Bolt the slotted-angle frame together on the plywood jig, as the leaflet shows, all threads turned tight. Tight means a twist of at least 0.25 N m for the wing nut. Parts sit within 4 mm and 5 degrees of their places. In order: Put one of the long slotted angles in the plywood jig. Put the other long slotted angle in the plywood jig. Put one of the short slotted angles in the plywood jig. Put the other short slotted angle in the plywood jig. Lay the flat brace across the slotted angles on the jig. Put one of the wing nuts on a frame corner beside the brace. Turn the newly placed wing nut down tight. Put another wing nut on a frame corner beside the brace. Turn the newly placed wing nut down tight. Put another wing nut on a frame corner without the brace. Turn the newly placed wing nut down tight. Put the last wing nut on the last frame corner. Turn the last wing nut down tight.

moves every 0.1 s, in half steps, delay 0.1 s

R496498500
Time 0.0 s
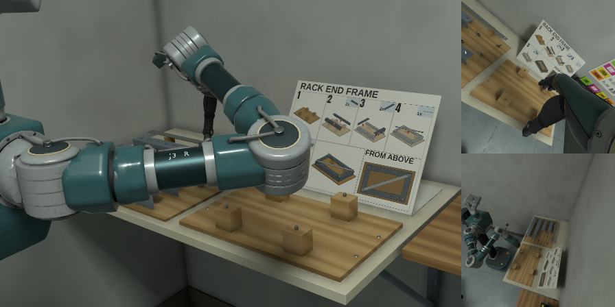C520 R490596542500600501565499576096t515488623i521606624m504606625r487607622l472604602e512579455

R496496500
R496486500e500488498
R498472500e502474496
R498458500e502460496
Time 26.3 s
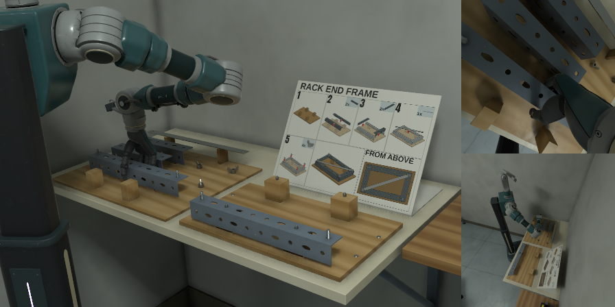C520 R415654641461580453550561562025t515527625i521566625m504568625r488567622l473568609e489584603

Rt500505500i500495500m500495500r500495500l500495500
Rt500505500i500495500m500495500r500495500l500495500
Rt500505500i500495500m500495500r500495500l500495500
Rt500500499i500495500m500495500r500494500l500495500
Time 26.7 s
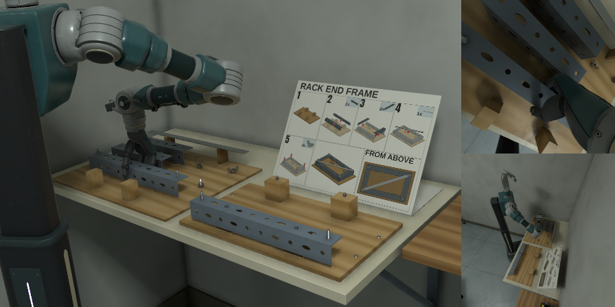C520 R415654641461580453550561562015t515531625i521560625m504562625r488560622l472562609e489584603

Ri501500500m500495500r500494500l500501500
Ri500501500m500495500r500494500
R498498498t500501500m500495500r500495500
Rt501508499i499495499m500498499r500498500l501500500
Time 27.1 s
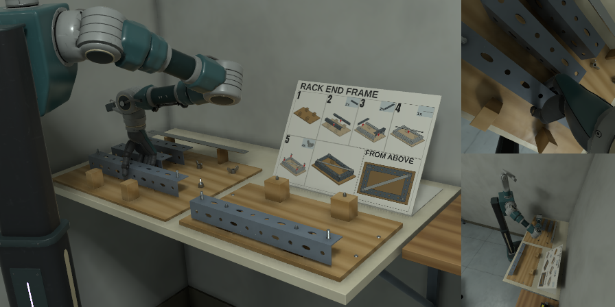C520 R415654641461580453550561562013t515530624i521560626m504557626r488554622l472562609e489584603

Rt502520493i499488496m500494496r500497499l500499500
Rt504531487i499483493m501491495
Rt503531486m501490495r501496498l500499500
R498498498t503528488m501490495r501495497l500498500
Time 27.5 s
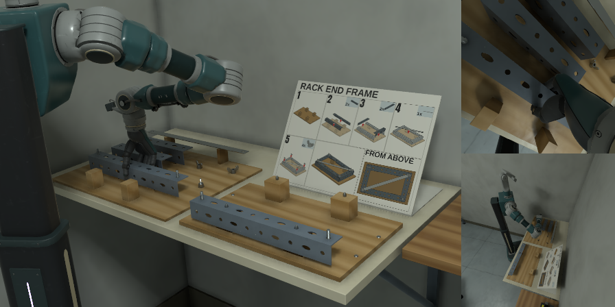C520 R415654641461580454550560562006t516535623i520555624m504557625r487553622l472562609e489583603

R496486498
R496468496t502527489r501494497
R496442498t502527488l501498499
R498422496500502500500
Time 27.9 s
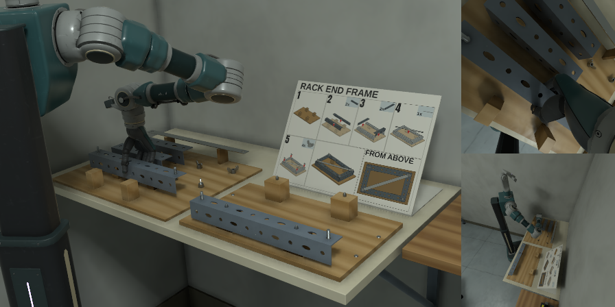C520 R415650640461580453550561562006t516535623i520555624m504557625r488552621l472561609e490583603

R507406490500514500500
R523406481500528500500
R544438469500544500500
R562474458498558500500
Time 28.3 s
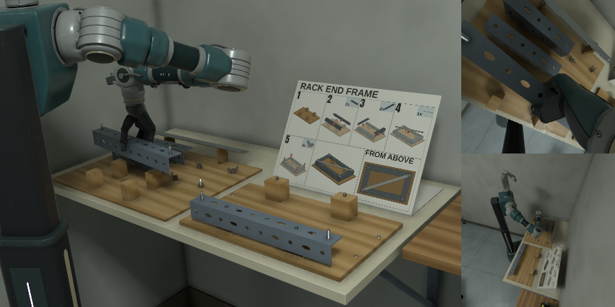C520 R418632638455580460558561554005t516535623i520554624m504556625r488551621l473560608e495576601

R568494454498564500500
R568496456500566498500t500527488r500497498l500500501
R566498456500566498500
R566498456498566498500
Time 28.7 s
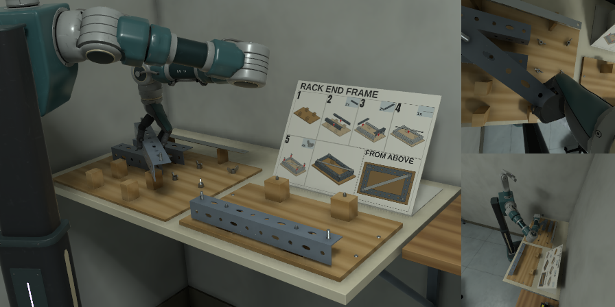C520 R432631630441579485576561522005t516535623i520554624m504556625r488551621l473561609e505570584

R564496454498564498500i500488496l501497499
R564494456500564498500
R564496454500566500500
R562496454498566500500
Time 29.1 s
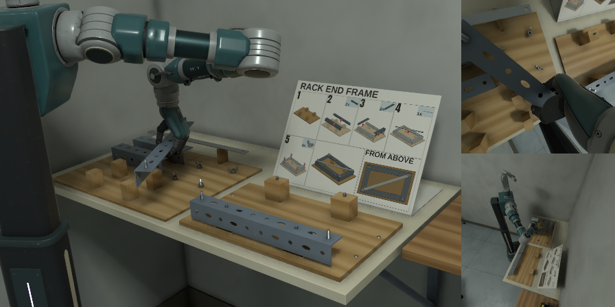C520 R446631622441579513578561484006t516535623i520555624m504556625r488551620l473560609e511560566

R562496454498566498500
R562496456500566498500
R564496456500566498500
R568494456500564500500
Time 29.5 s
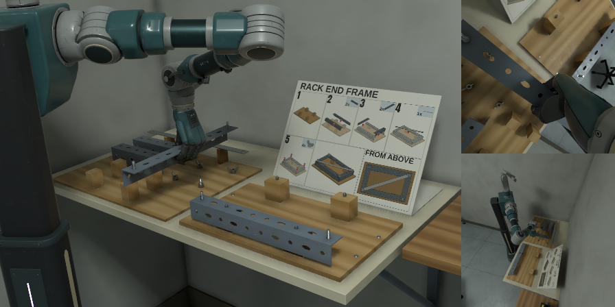C520 R460632614453579540561561449006t516535623i520555624m504556625r488551620l473560609e512547552

R574494456498564500500
R582496457498566498500m500490495r500498499l500499500
R592496457500566498500e479440441
R602496456500566500500
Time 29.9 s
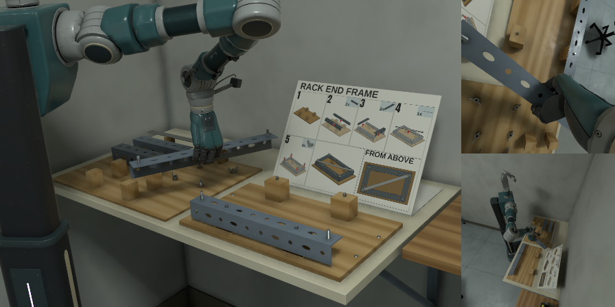C520 R477632606477579556530561427006t516535623i520555624m504556625r488551620l473560609e509533541

R614494458500564500500
R620496459500562500500
R622494463500558498500
R624494467500554498500
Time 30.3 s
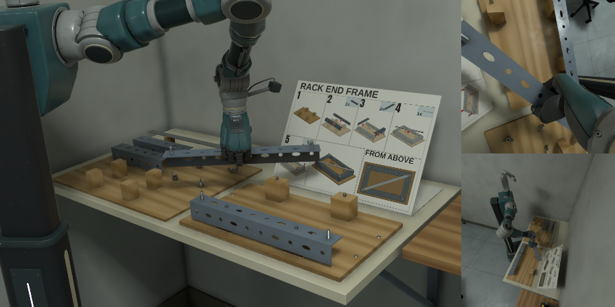C520 R503631598505579561493561421006t516535623i520555624m503556624r487551620l473560609e505523531

R624494469500552500500t500527488r501498500e495504490
R624494469500550500500e500512494
R616496469500548500500e506520506
R607500474500544498500e511522513
